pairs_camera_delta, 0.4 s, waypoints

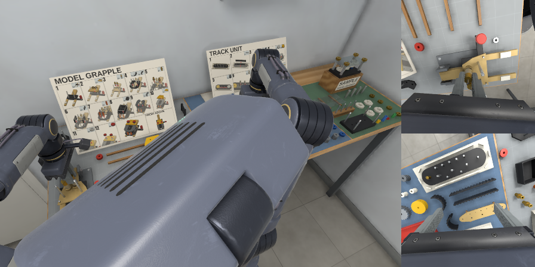R 193 -75 882, -4 68 73, -99 8 -12, 110. L -412 139 736, -4 68 73, 14 73 -67, 14. Base. Camera 749, 4 -68 -73

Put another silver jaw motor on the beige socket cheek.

R: position x=+0 y=+0 z=+0 | L: position x=+0 y=+4 z=+3 grip=-14
